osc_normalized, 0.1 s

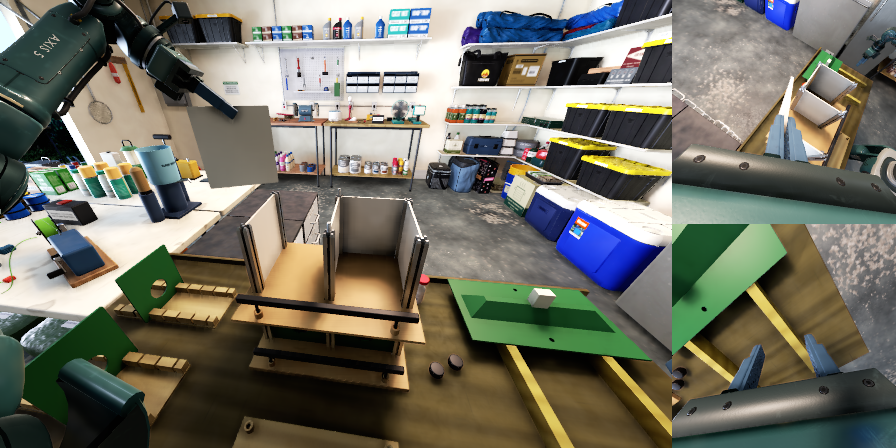R 503 -497 155, 0 0 -100, -20 -98 0, 57. L 520 398 535, 44 -60 -67, -81 -59 0, 3. Base. Head 19 31. Camera 115 30 570, 81 28 -51, 33 -94 0

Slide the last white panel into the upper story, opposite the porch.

[0.000, 0.000, 0.000, 0.000, 0.000, 0.000, -0.04, 0.055, -0.138, 0.017, 0.001, -0.002, -0.113, 1.00, 0.000, 0.000, 0.000, 0.000, 0.000]
